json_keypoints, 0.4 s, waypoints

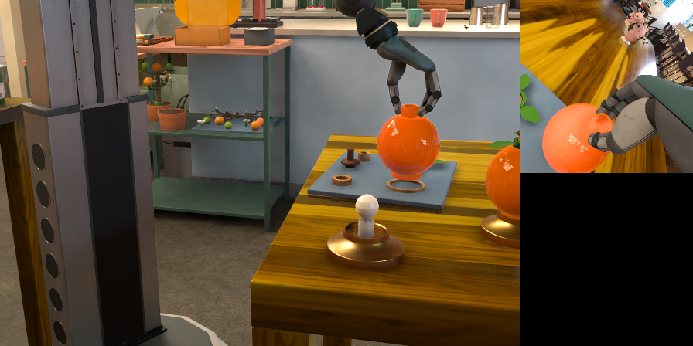R 591 293 171, 0 0 -100, 89 46 0, 26, tips 15 25 125, 24 65 126, 7 66 125. Camera 1203 -741 409, -67 68 -30, 71 70 -1
{"arm": {"points": [591.3, 292.5, 290.9, 570.7, 282.1, 170.9, 611.8, 303.3, 170.9], "thumb": [15.2, 24.6, 124.7], "index": [24.3, 65.3, 125.7], "middle": [6.8, 66.4, 125.4]}}

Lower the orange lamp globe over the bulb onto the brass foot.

{"arm": {"points": [608.8, 248.0, 360.0, 594.4, 241.8, 240.0, 623.2, 253.9, 240.0], "thumb": [16.6, 41.7, 120.5], "index": [22.8, 57.8, 123.7], "middle": [6.5, 57.9, 122.4]}}
